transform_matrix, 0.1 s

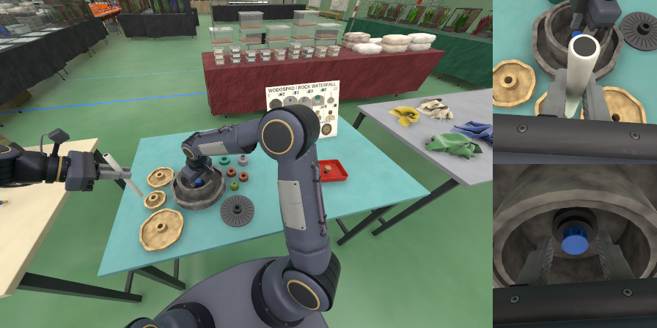R 515 6 53, 21 15 -97, -57 82 0, 45. L 477 194 225, 19 -74 -64, -97 -25 0, 15. Base. Head -21 47. Camera 47 -28 607, 63 -25 -73, -37 -93 0
right matrix: -0.795 -0.568 0.211 0.515 -0.548 0.823 0.148 0.006 -0.258 0.002 -0.966 0.053; gripper: 0.045
left matrix: 0.164 -0.968 0.191 0.477 -0.621 -0.252 -0.743 0.194 0.767 0.003 -0.642 0.225; gripper: 0.015
base: 0.000 0.000 0.000
head: -0.375 0.820

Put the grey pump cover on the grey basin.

right matrix: -0.766 -0.611 0.197 0.516 -0.594 0.791 0.143 0.003 -0.244 -0.007 -0.970 0.091
left matrix: 0.163 -0.968 0.192 0.477 -0.621 -0.252 -0.742 0.195 0.766 0.002 -0.642 0.225; gripper: 0.001
